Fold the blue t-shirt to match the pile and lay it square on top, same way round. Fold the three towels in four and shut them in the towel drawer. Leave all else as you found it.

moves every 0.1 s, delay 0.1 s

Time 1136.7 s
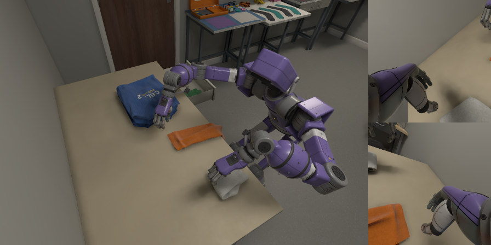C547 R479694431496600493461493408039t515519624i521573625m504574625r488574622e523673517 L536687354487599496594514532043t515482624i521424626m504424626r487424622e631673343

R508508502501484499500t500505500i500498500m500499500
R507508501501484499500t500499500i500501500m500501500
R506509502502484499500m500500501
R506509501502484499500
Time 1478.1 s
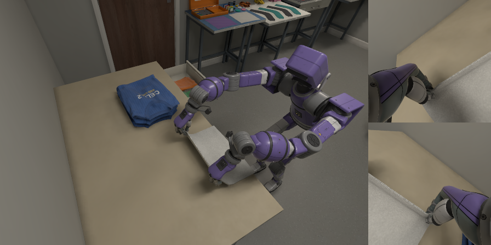C547 R503704424512599506413513453000t511540625i519549625m504552626r487547622e566670488 L537704362512599507587486547000t516459624i520446626m504448625r488453621e624670380

R508493503499500502500e495499518 L508492502498500503500
R511491505498500503500e494498523 L510490505498500504500e518500481
R514488506497500505500 L514489507497500505500
R517487508496500506500 L518487508496500506500
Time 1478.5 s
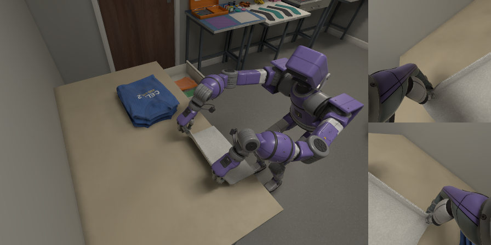C547 R507701425507600504412509453000t511540625i519550625m504552626r487547622e564671495 L540701363507600504588492547000t516459624i520446626m504448625r488453621e629671374

R520490509497500506500 L520490510496500506500
R520492510497500506500 L520492510497500507500
R521494511496500507500 L521495511497500507500
R522495512495500507500 L522496512496500507500
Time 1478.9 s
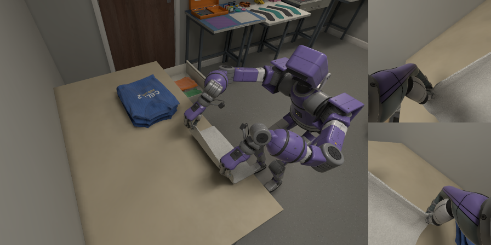C547 R514697429498600499412498453000t511540625i519550625m504552626r487547622e562672507 L547697367497600499588503548000t516459624i520446626m504448625r488453621e639672365

R522496512495500507500 L522497513496500507500
R521498512496500507500 L521498512496500508500
R520500511496500508500 L521500511496500508500e524503488
R520501511496500509500 L521501511495500509500
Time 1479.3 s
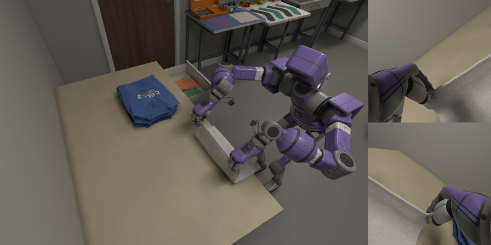C547 R522696433487599493413485454000t511540625i519550625m504552626r487547622e562675519 L556696371486599492587516547000t516459624i520446626m504448625r488453621e649675359

R520504512495500509500 L521504511495500509500
R520508511495500509500 L520508510495500509500
R519510510495500510500e504509522 L518510510495500510500
R518512510495500510500e504509520 L518512509495500510500
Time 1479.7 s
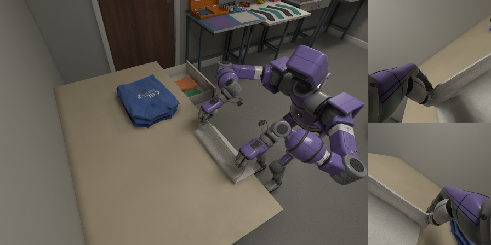C547 R530698437473595486416470455000t511540625i519550625m504552626r487547622e563678528 L563698375473595485583531546000t516458624i520446626m504447625r488453621e659677355

R516512509494499510500 L517512509495500510500
R515513508495499509500 L515512508495500509500
R514513508495500510500 L514514508494500509500
R513515508495500510500 L514516507494500510500e515511498
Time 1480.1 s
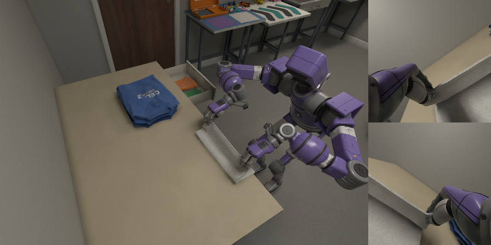C547 R536703441460589478422454458000t511540625i519550625m504552626r487547622e565683536 L569702379460589478578546543000t516458624i520445626m504447625r488453621e666683353

R512516507495500510500 L513516506495500510500
R512516506494500509500 L511516506495500510500
R511518506494500509500 L510517506495500509500
R510517506495500510500 L510517506494500510500
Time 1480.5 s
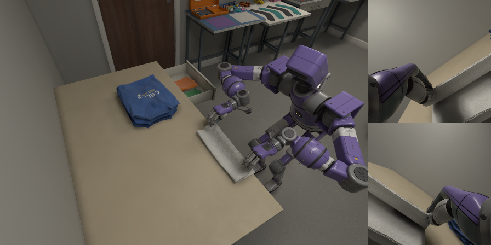C547 R541709443448580471429441462000t511540625i519550625m504552626r487547622e567689540 L574709381447580471570560538000t516458624i520445626m504447625r488453621e672688352

R508515505496500509500 L509514504495500509500
R506512503496500508500 L507513503496500507500
R504509502497500506500 L504509502497500505500
R503507502498500504500e502504502 L503507502498500504500
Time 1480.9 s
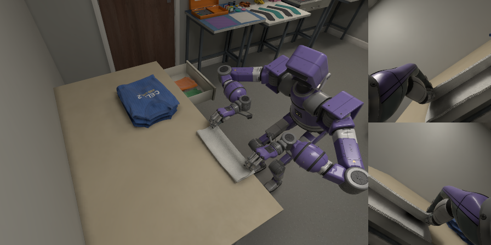C547 R544713445439573467436431466000t511540625i519550625m504552626r487547622e569696543 L577713383439572467563569535000t516458624i520445626m504447625r488453621e675695353

R502504501
hold
L500501500
hold
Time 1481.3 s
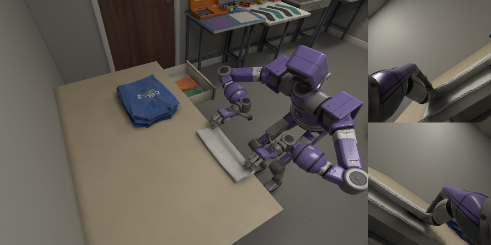C547 R545715445437570466439428467000t511540625i519550625m504552626r487547622e570697543 L578715383437569466561572533000t516458624i520445626m504447625r488453621e676697353

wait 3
R499500500500500499500t506519493i500490496m501494497r500501500 L499500499500500499500t501486495i500511496m500504498r500498501
Rt505506497i501500499m500500498r500507500 L499501500500500498500t500497498i501503498m500499499r500493501
R499500500501500498500t504501499i501503500m500501499r500506500 L499500500501500498500t499504500i501499499m500497500r500492500
R499499500502500497500t504495499i501510500m500506499r501508500 L500500500501500497500t499509501i500495499m501492500r500492500
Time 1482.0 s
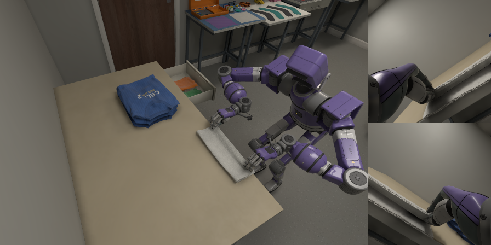C547 R544715445437570466438429467000t511540625i520550625m504553626r487548622e570697543 L577715383437570466561571533000t516458624i521445626m504447625r488451622e676697353

R500499499502500497500t504498500i501506500m501503500r500504500 L500500500501500497500t499507501i500498499m500495500
R500500499502500497500t503493500i501510499m501507500r500508500 L500500500502500496500t500509501i500493500m500493500r500492500
R501500500502500496500t501496500i500504500m500503500r500505500 L500499501503500495500t500503500i500497500m500498500r500496500
R503498502503500494500t499494500i500505500m500506500r500507500 L502498501503500494500t500504500i500495500m500496500r500494500
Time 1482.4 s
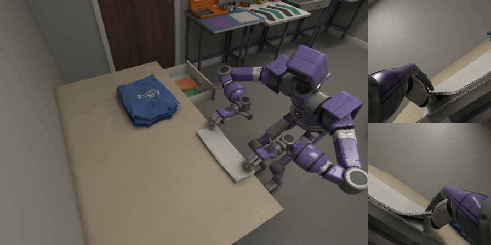C547 R544715445440573468435432465006t515536624i521558625m504558625r488556622e569696543 L577716383440573467564568534010t515466624i521441625m504440625r488442622e675696353

R506497503504500492500t499497500 L505498503504500493500i500498500m500498500r500497500
R508496504505500492500t499496500i500503500m500504500r500505500 L508497504505500492500t500503500i500497500m500497500r500496500
R509496505505500492500m500503500 L510496505504500492500m500498500e499488498
R508495504504500492500t500497500i500503500m500503500r500503500 L508495504504500492500t500503500i500497500m500497500r500497500
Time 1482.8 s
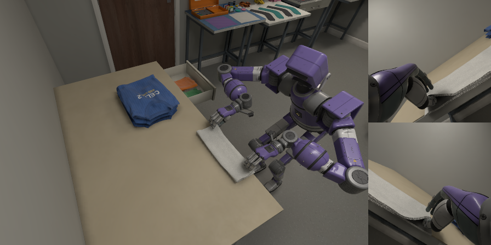C547 R547715446448581472429441462019t515530624i521564625m504564625r487565622e569693542 L580715385448581472571559539020t515471624i521436625m504436625r488435622e675693353

R506495504504500491500t500497500i500503500m500503500r500502500 L506494503504500492500
R503493502505500492500t500497500r500502500 L503493502505500491500t500503500i500497500m500497500r500498500
R501491501505500492500t500497500i500503500m500503500r500503500e496485497 L502491502505500491500r500498500
R500488500504500492500 L500489501504500492500t500503500i500497500m500498500r500497500
